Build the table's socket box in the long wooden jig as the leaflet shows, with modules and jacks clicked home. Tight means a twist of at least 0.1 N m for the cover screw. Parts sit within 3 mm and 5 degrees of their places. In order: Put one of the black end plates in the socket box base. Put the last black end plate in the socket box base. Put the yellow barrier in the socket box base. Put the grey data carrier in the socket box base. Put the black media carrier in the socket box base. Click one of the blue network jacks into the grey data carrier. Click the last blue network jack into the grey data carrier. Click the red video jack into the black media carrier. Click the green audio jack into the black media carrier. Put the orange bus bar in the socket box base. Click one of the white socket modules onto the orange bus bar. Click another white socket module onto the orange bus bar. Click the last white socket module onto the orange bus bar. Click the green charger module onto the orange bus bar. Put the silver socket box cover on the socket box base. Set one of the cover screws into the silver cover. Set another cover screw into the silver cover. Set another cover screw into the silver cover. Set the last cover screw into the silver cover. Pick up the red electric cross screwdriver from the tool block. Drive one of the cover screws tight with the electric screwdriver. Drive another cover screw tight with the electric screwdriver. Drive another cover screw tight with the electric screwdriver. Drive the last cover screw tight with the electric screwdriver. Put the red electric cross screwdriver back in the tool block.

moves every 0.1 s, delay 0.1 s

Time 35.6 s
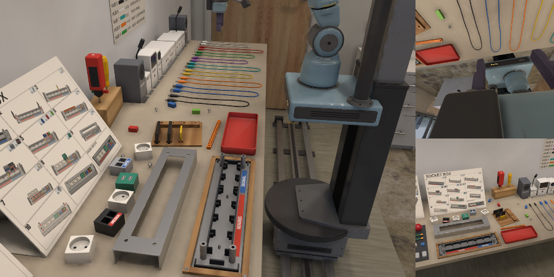C530 R510577573501600500513500599072e582491594

hold
B500503500
B500510500
B501519500
B501529500
B500538500
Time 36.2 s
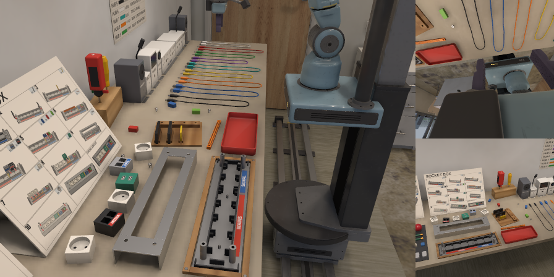C530 R509577567501600500513500599072e581491590

B501546500
B502552501
B502557501
B501561500
B501563500
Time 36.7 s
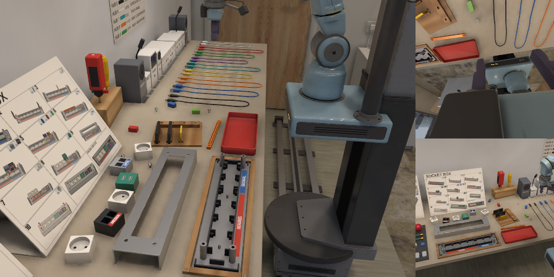C530 R505577539501600500513500599072e577491564

B502565500
B502565501
B502563501
B502560500
B501554500
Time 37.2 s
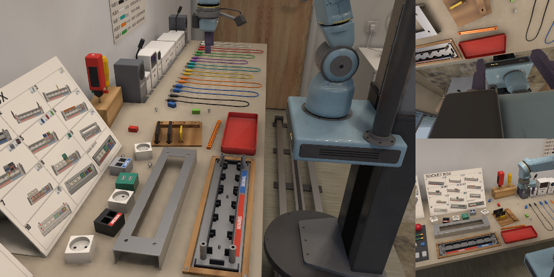C530 R500577504501600500513500599072e572491529

B501549500
B502541500
B501534500
B500525500
B500515500
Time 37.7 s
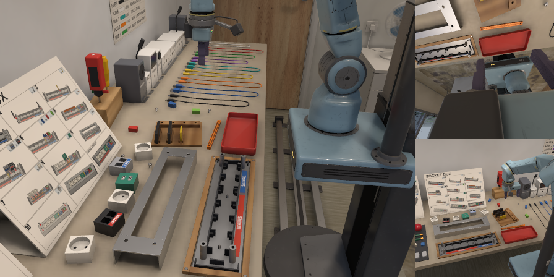C530 R497577480501600500513500599072e568491503

hold
hold
hold
hold
hold
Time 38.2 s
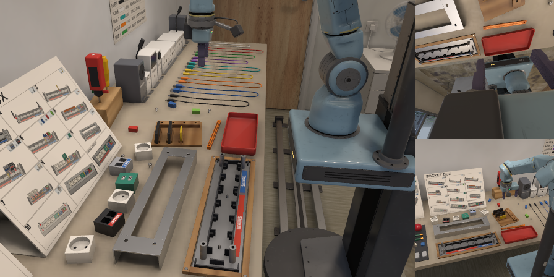C530 R496577479501600500513500599072e568491500

hold
R498504501500496500500
R495509502500490500500
R490519505500478500500
R485529508500466500500
R482536510500460500500
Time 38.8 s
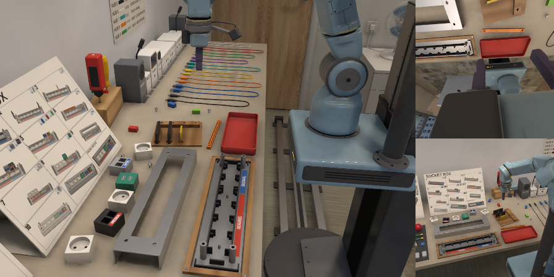C530 R494581480500600500495500600072e564493501

R481538510500458500500
R481540510500457501500
R480541510500456501500
R481541510500457501500
R481542510500457501500
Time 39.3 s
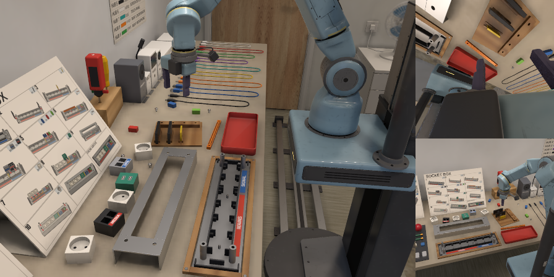C530 R484602485501600500424500565072e545502507

R482541509500461501500
R484537508500467501500
R489528506500477500500
R494518503500488500460
R498509501500495501460
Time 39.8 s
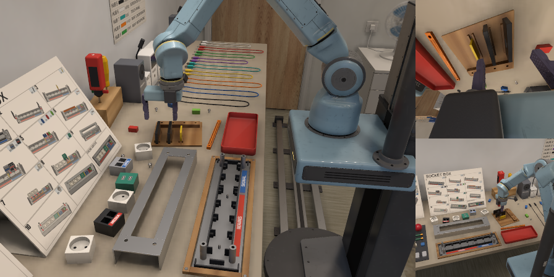C530 R475623489501600500400501505072e529515515

R500504501500498501460
R501502500500500500460
R500501500500501500464
hold
hold
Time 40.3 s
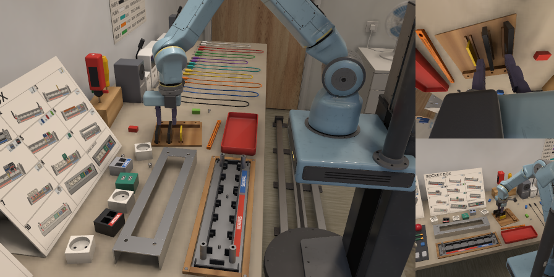C530 R475626490500600500400500500025e527517516

hold
R499503500
R499507500
R499510500
R500511500
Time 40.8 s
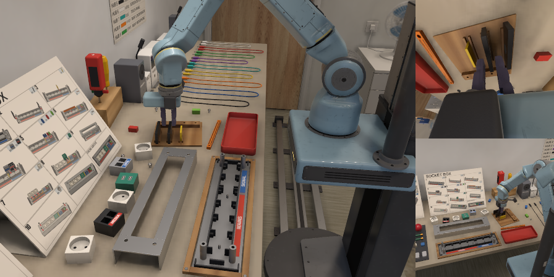C530 R475627490500600500400500500017e527518515

R500509500
R500507500
R499503500
R498501500
hold
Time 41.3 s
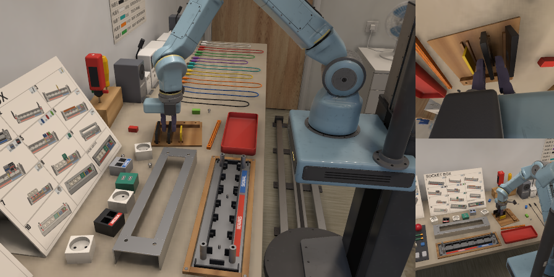C530 R474632490500600500400500500017e524520515

hold
R500500500501500500483
hold
hold
hold
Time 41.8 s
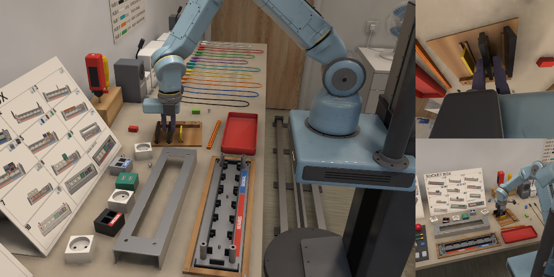C530 R474632490500600501400500500008e524520515

hold
hold
hold
hold
R500496500
R500491500
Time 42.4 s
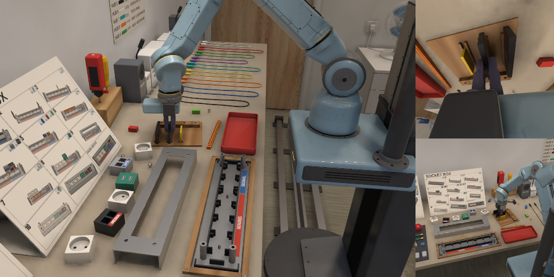C530 R474631490500600501400500500007e524520515

R500485500
R501480499500499500500
R507475495500494500500e514487505
R515475489500487500500e517485504
R528480480500474500500e520482498
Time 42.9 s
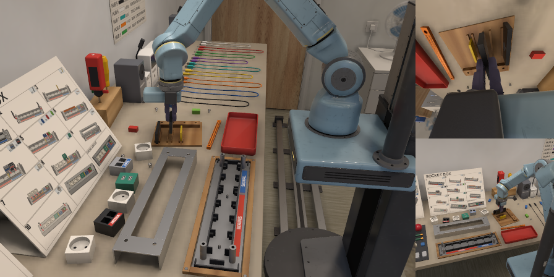C530 R476621488500600501400500494007e529515516

R542486469500462499500
R549493464501456499500
R550500464501455500500
R548506464500456500500
R548510464500456499500
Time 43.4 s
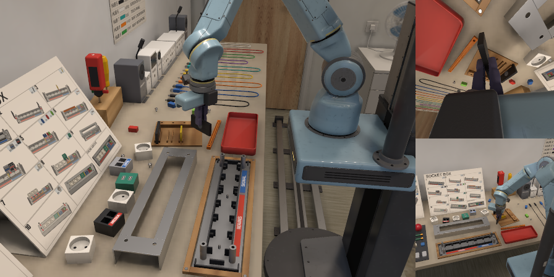C530 R500616471499600501432500427007e539506512

R542516469500461499500
R536521474500468500500
R523520483499480500500
R511516492499490500500
R503509498
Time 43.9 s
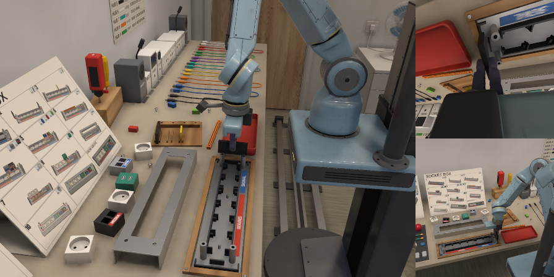C530 R518625457499600500483500401007e537507502

R500504499
hold
hold
R500500500
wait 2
R500501500
R500503500501500499500
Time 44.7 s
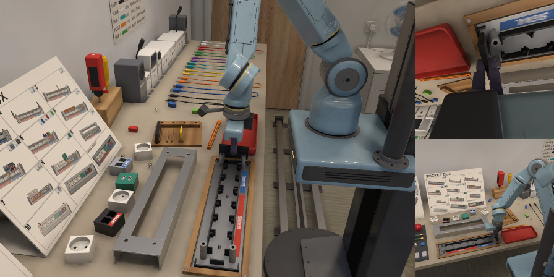C530 R519627457499600500484500401007e535509501

R500504500
R500505500
R500506500
R499506500
R500505500
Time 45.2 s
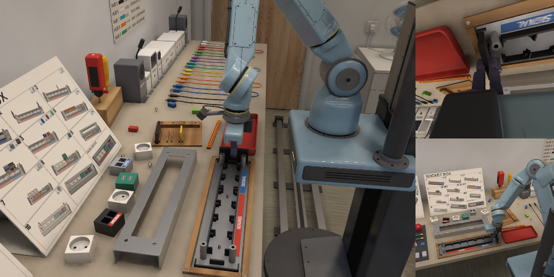C530 R519630457500600501484501401007e533510499

R500505500
R500505500
hold
R500500500
hold
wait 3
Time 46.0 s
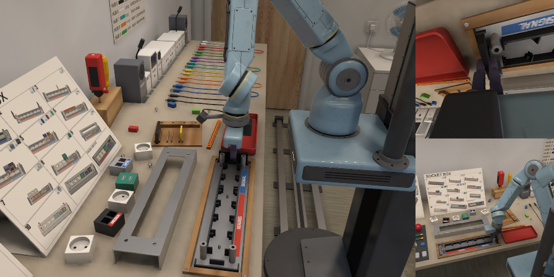C530 R519632457500600501484501401007e532511498

hold
R500500500500500500510
R500500500500499500507
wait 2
R500500501
hold
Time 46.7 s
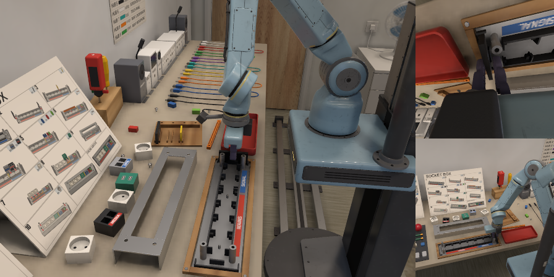C530 R519632457500600501485501401014e532511498

R500499501
R500496501
R500493501
R500486500
R498480501500502500503
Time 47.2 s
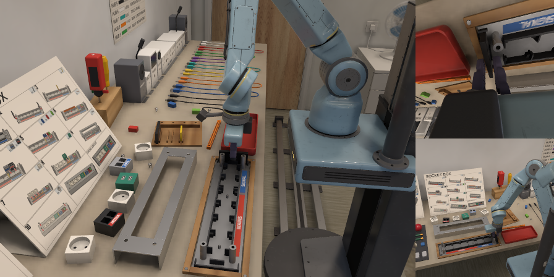C530 R519630457500600501485501401014e533510500

R488479508500510500500
R474482516500520500500
R460487524500530500500
R452492530500537500500
R448496532500539500500
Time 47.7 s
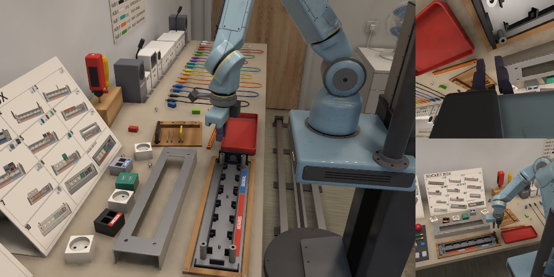C530 R508620464500600501457501410017e538507508

R448499532499540500500
R448502531499540500500
R449504532500539500500
R452507529501536501500
R459510525500531501500
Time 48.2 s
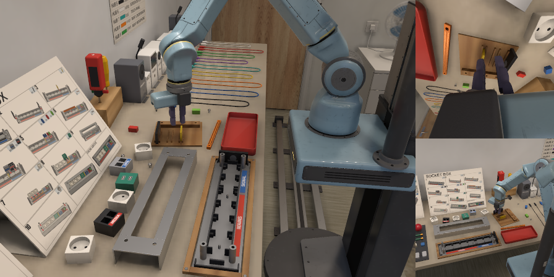C530 R479620482501600500406501465017e530514514

R472511517500521501500
R485510509500511500500
R493507503501505500500
hold
R500501500
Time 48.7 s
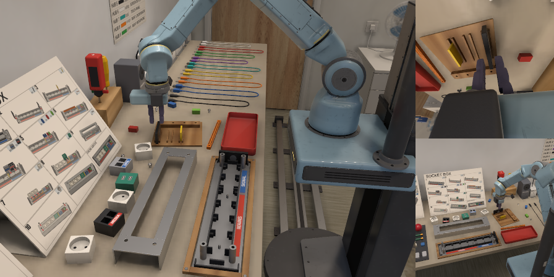C530 R465625490501600500400501500017e523521515

hold
hold
hold
hold
R500508499
R500516499499500501500
